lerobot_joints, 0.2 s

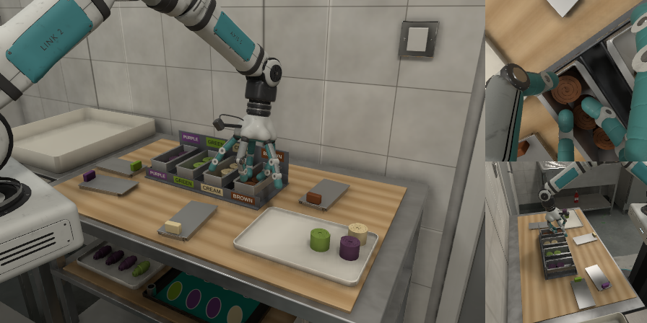R joints 1 46 82 -3 68 -11, 617 -18 80, -26 -6 -96, 94 20 -27, 37, tips 0 -27 147, 94 -31 143, 15 22 147, -16 21 147, -94 -30 143. Torso joints 713. Base. Camera -31 -641 492, 65 65 -39, 70 -71 -2
{"j1.pos": 1.0, "j2.pos": 46.1, "j3.pos": 81.7, "j4.pos": -3.3, "j5.pos": 67.5, "j6.pos": -11.4, "grip.pos": 23, "thumb_x.pos": 0.0, "thumb_y.pos": -26.6, "thumb_z.pos": 146.5, "index_x.pos": 94.0, "index_y.pos": -30.6, "index_z.pos": 142.7, "middle_x.pos": 15.3, "middle_y.pos": 21.6, "middle_z.pos": 146.5, "ring_x.pos": -15.7, "ring_y.pos": 21.2, "ring_z.pos": 146.7, "little_x.pos": -94.1, "little_y.pos": -30.3, "little_z.pos": 143.1, "t1.pos": 713.3, "forward.pos": 0.0, "left.pos": 0.0, "turn_left.pos": 0.0}

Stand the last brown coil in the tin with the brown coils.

{"j1.pos": 1.0, "j2.pos": 46.0, "j3.pos": 81.7, "j4.pos": -3.3, "j5.pos": 67.5, "j6.pos": -11.4, "grip.pos": 24, "thumb_x.pos": 0.0, "thumb_y.pos": -27.6, "thumb_z.pos": 146.5, "index_x.pos": 99.5, "index_y.pos": -32.1, "index_z.pos": 139.2, "middle_x.pos": 15.4, "middle_y.pos": 21.9, "middle_z.pos": 146.5, "ring_x.pos": -16.6, "ring_y.pos": 22.2, "ring_z.pos": 146.7, "little_x.pos": -99.6, "little_y.pos": -31.8, "little_z.pos": 139.7, "t1.pos": 713.3, "forward.pos": 0.0, "left.pos": 0.1, "turn_left.pos": 0.0}
